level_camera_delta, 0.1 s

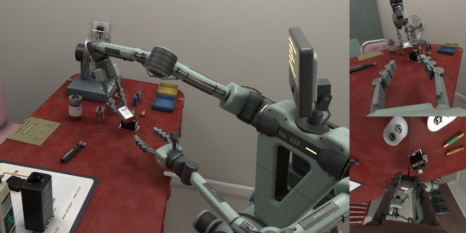R -137 626 1167, 43 86 -27, 75 -17 64, 34. L -7 649 1008, -60 3 80, 79 -16 59, 70. Camera 734, 7 48 87, 99 -14 0

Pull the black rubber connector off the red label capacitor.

R507510493495504492487 L480505530505495500500
